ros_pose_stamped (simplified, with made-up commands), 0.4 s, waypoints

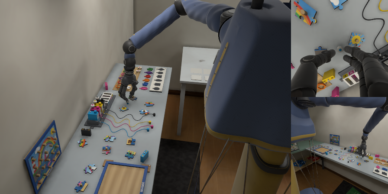R 640 -520 859, 6 2 -100, 62 78 5, 24, tips 0 -24 177, 15 23 178, -15 23 178. Base. Camera 265 1012 1842, 14 -84 -53, -99 -17 1
pose: {position: {x: 0.6403, y: -0.5200, z: 0.8594}, orientation: {x: 0.330, y: 0.944, z: 0.020, w: 0.026}}
gripper: {position: 0.0236}
thumb: {thumb_x: 0.0000, thumb_y: -0.0236, thumb_z: 0.1766}
index: {index_x: 0.0152, index_y: 0.0225, index_z: 0.1776}
middle: {middle_x: -0.0152, middle_y: 0.0226, middle_z: 0.1778}
base: {forward: 0.0000, left: 0.0000, turn_left: 0.000}

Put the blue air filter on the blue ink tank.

pose: {position: {x: 0.6397, y: -0.5193, z: 0.8324}, orientation: {x: 0.330, y: 0.943, z: 0.020, w: 0.026}}
gripper: {position: 0.0239}
thumb: {thumb_x: 0.0000, thumb_y: -0.0234, thumb_z: 0.1766}
index: {index_x: 0.0152, index_y: 0.0229, index_z: 0.1776}
middle: {middle_x: -0.0152, middle_y: 0.0227, middle_z: 0.1778}
